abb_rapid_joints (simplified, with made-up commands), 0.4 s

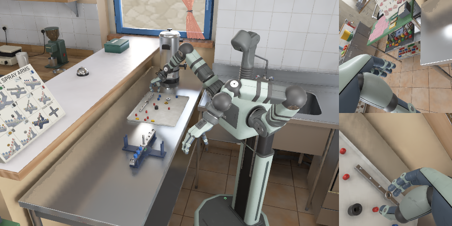R joints 154 36 -80 97 -37 -6 -13, 266 -684 149, 0 1 -100, 70 -71 -1, 27, tips 12 19 105, 20 59 105, 5 59 105, -8 34 56. L joints 167 39 38 103 60 -24 -34, 494 266 355, 0 0 -100, -100 0 0, 81, tips 13 10 103, 18 -89 104, 3 -89 105, -11 -90 102. Torso joints 731. Base. Camera 975 1040 1005, -38 -79 -49, -90 43 0
T_ROB_R: MoveAbsJ [154.3,35.7,-79.7,96.7,-37.0,-5.7,-13.4], v10, fine, tool0;
T_ROB_R: g_MoveTo 26.9;
T_ROB_R: Set_thumb [12.1,19.4,104.6];
T_ROB_R: Set_index [19.9,58.6,105.2];
T_ROB_R: Set_middle [5.3,59.3,104.9];
T_ROB_R: Set_ring [-8.4,33.9,55.5];
T_ROB_L: MoveAbsJ [166.6,38.7,38.0,102.6,59.6,-24.0,-33.5], v10, fine, tool0;
T_ROB_L: g_MoveTo 80.6;
T_ROB_L: Set_thumb [12.6,10.3,103.3];
T_ROB_L: Set_index [17.8,-89.0,104.3];
T_ROB_L: Set_middle [3.4,-89.5,105.3];
T_ROB_L: Set_ring [-10.6,-90.1,102.1];
Set_torso [730.6];
Set_base [0.0,0.0,0.0];

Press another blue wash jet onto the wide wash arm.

T_ROB_R: MoveAbsJ [153.7,55.0,-86.6,71.6,-44.7,-10.5,-10.0], v300, fine, tool0;
T_ROB_R: g_MoveTo 26.8;
T_ROB_R: Set_thumb [12.2,19.5,104.7];
T_ROB_R: Set_middle [4.6,58.9,104.9];
T_ROB_R: Set_ring [-8.3,34.0,55.0];
T_ROB_L: MoveAbsJ [166.5,38.8,38.0,102.6,59.6,-23.9,-33.5], v10, fine, tool0;
